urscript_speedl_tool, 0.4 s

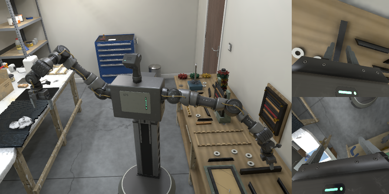R -691 721 1199, 0 100 0, 97 0 -24, 110. L 763 1157 1050, 34 94 2, 6 0 -100, 37. Base. Camera 2001, -2 49 87, 100 5 0

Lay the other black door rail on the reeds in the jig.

speedl(in_tool([0.000, 0.000, 0.000, 0.00, 0.00, 0.00]), a=5) # right
rq_move(0) # right
speedl(in_tool([-0.004, -0.004, 0.015, 0.00, 0.00, 0.00]), a=5) # left
rq_move(169) # left
set_base([0.000, 0.000, 0.000])
